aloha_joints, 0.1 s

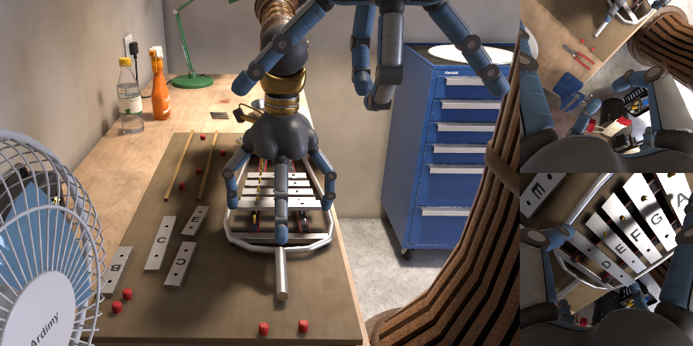R joints 6 63 -99 94 62 -83 -88, 509 170 64, 1 0 -100, -100 -1 -1, 153, tips 0 -85 180, 146 0 158, 0 88 179, -146 0 158. L joints -90 -67 102 140 83 -115 136, 416 414 338, 0 0 -100, 0 -100 0, 36, tips 0 28 163, 146 0 158, 0 -28 163, -146 0 157. Torso joints 525. Base. Camera 534 932 499, 1 -90 -44, -100 -1 0
[-1.577, -1.161, 1.778, 2.445, 1.446, -2.011, 2.379, 0.18, 0.000, 0.028, 0.163, 0.146, 0.000, 0.158, 0.000, -0.028, 0.163, -0.146, 0.000, 0.157, 0.108, 1.103, -1.735, 1.644, 1.075, -1.452, -1.544, 0.78, 0.000, -0.085, 0.180, 0.146, 0.000, 0.158, 0.000, 0.088, 0.179, -0.146, 0.000, 0.158, 0.525, 0.000, 0.000, 0.000]

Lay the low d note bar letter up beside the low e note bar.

[-1.577, -1.161, 1.778, 2.445, 1.446, -2.011, 2.380, 0.18, 0.000, 0.028, 0.163, 0.146, 0.000, 0.157, 0.000, -0.029, 0.163, -0.146, 0.000, 0.157, 0.107, 1.095, -1.740, 1.634, 1.068, -1.443, -1.548, 0.71, 0.000, -0.073, 0.180, 0.147, 0.000, 0.157, 0.000, 0.072, 0.180, -0.147, 0.000, 0.158, 0.525, 0.000, 0.000, 0.000]
